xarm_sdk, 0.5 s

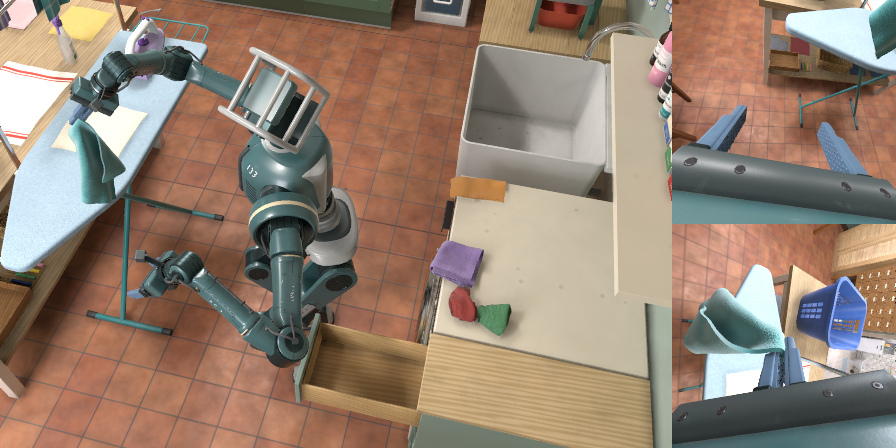R 567 -74 1260, 70 9 -71, 71 9 70, 4. L 417 301 1049, 64 -36 -67, -50 -87 0, 90. Base. Camera 48 1270 2458, -8 -61 -79, -99 12 0
right.set_servo_cartesian([566.8, -74.2, 1260.0, 135.4, 0.3, 97.3])
right.set_gripper_position(29)
left.set_servo_cartesian([416.6, 300.9, 1048.6, -179.6, -47.7, -30.0])
left.set_gripper_position(693)
base.move(0.0, 0.0, 0.0)

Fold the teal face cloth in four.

right.set_servo_cartesian([565.2, -68.5, 1259.6, 135.6, 0.3, 97.5])
right.set_gripper_position(50)
left.set_servo_cartesian([416.5, 300.8, 1048.7, -179.7, -47.7, -30.0])
